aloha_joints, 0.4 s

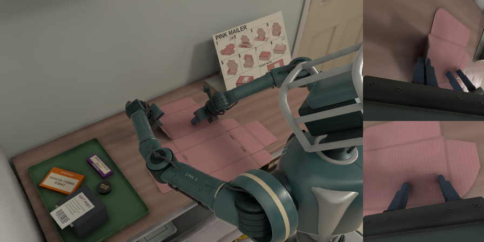R joints 97 11 -121 76 -113 51 81, 628 -51 19, 56 0 -83, 0 -100 0, 60. L joints 75 17 -72 35 -79 65 9, 683 121 36, 23 -55 -81, -6 -83 55, 2. Torso joints 371. Base. Camera -244 635 1021, 61 -41 -68, -56 -83 0
[1.318, 0.298, -1.249, 0.616, -1.378, 1.135, 0.160, 0.02, 1.689, 0.197, -2.118, 1.326, -1.978, 0.886, 1.413, 0.55, 0.371, 0.000, 0.000, 0.000]

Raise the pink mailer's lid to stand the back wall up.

[1.314, 0.284, -1.253, 0.588, -1.382, 1.131, 0.152, 0.00, 1.765, 0.234, -2.120, 1.611, -2.048, 1.007, 1.647, 0.73, 0.373, 0.000, 0.000, 0.000]
